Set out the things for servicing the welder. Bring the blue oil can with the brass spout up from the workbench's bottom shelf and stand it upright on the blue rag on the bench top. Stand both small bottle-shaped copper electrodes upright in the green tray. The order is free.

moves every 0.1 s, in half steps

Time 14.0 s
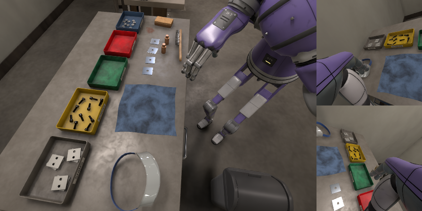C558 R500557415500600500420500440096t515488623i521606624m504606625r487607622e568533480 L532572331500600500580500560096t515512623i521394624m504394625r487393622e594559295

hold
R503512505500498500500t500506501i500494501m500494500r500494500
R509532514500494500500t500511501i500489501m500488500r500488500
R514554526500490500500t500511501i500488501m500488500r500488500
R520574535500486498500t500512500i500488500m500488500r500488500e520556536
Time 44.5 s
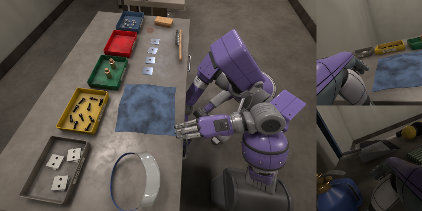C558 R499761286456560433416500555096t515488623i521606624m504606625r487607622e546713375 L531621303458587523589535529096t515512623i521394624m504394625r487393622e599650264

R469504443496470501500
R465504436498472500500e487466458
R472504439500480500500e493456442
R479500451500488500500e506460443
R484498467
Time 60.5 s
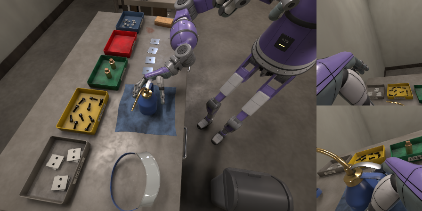C558 R492622333479558421403499525096t515488623i521605624m504606625r487606622e535588439 L531521303458587524589535529096t515512623i521394624m504394625r487393622e613550283

Ri500501500
hold
hold
hold
hold
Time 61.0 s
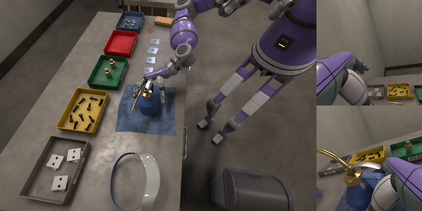C558 R492622333479558421403499525096t515487623i521606624m504606625r487606622e535588439 L531521303458587524589535529096t515512623i521394624m504394625r487393622e613550283

hold
R500500502
R506496517
R511492541
R517482566
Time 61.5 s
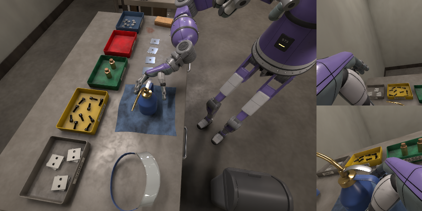C558 R494621339479558421403499525096t515487623i521606624m504606625r487606622e535587443 L531521303458587524589535529096t515512623i521394624m504394625r487393622e613550283

R523474585
R525466595e514444591
R524464591
R519466569
R515472548
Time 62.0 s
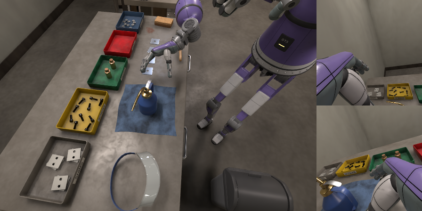C558 R500612361479558421403499525096t515487623i521606624m504606625r487606622e540573465 L532521303457587524589535529096t515512623i521394624m504394625r487393622e613550283

R508486525
hold
hold
hold
hold
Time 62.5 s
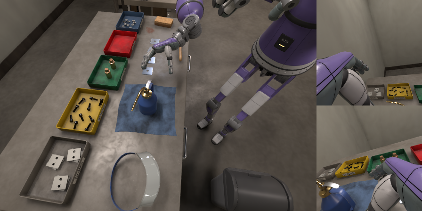C558 R500610363479558421403499525096t515487623i521606624m504606625r487606622e541571468 L531521303458587524589535529096t515512623i521394624m504394625r487393622e613550283

hold
hold
hold
hold
hold
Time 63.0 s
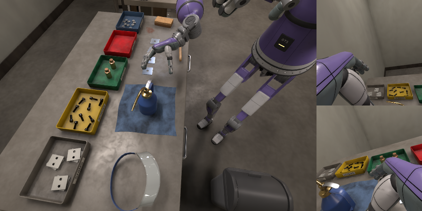C558 R500610363479558421403499525096t515487623i521606624m504606625r487606622e541571468 L531521303458587524589535529096t515512623i521394624m504394625r487393622e613550283

hold
hold
hold
hold
hold
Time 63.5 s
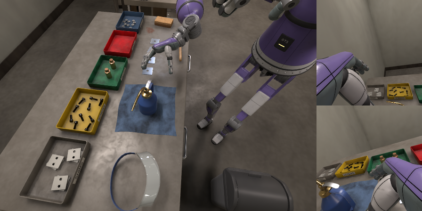C558 R500610363479558421403499525096t515487623i521606624m504606625r487606622e541571468 L531521303458587524589535529096t515512623i521394624m504394625r487393622e613550283

hold
hold
hold
hold
hold
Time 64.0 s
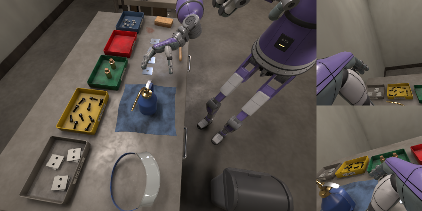C558 R500610363479558421403499525096t515487623i521606624m504606625r487606622e541571468 L531521303458587524589535529096t515512623i521394624m504394625r487393622e613550283

done
